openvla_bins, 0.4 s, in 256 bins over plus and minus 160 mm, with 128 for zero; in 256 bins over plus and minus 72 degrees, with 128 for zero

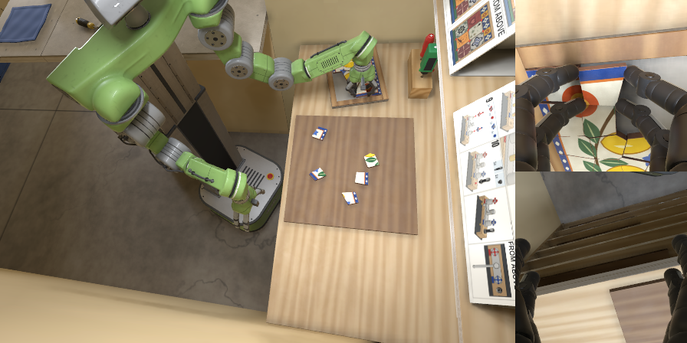R -26 133 1138, 18 38 91, 37 -88 30, 126, tips 18 -74 147, 18 74 147, -18 74 147, -18 -74 147. L 425 -333 1306, 27 38 89, -96 2 29, 41, tips 18 28 146, 18 -28 147, -18 -23 147, -18 23 147. Base. Camera 2050, -18 -38 -91

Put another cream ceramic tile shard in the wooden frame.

128 128 128 128 128 128 255 128 128 128 128 128 128 128 128 128 128 128 128 127 127 127 128 128 128 96 128 131 128 128 123 128 128 124 128 128 133 128 128 128 128
